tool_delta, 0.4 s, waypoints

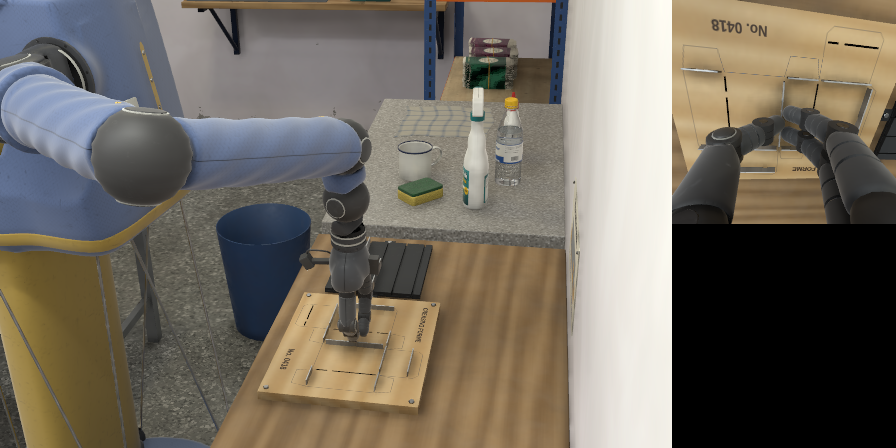R -1 882 1383, 2 100 8, 19 -8 98, 0, tips 0 -10 176, 15 8 177, -15 7 177. Base. Camera 936, -2 44 90, 100 4 0

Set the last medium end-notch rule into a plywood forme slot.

R508573489500502465513t500492501i500509501m500510501 B500500500
